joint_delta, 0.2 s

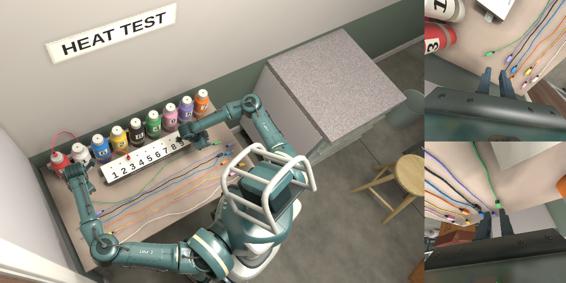R joints 85 26 -112 89 86 -102 0, 418 -223 73, -26 -53 -81, 90 -45 0, 19. L joints 94 45 -101 67 94 -84 -65, 567 350 170, 0 2 -100, -100 -7 0, 19. Torso joints 402. Base. Camera 47 435 1545, 21 -41 -89, -71 -69 15

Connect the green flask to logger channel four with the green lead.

R485495468495468493477500 L500497471542444514440500
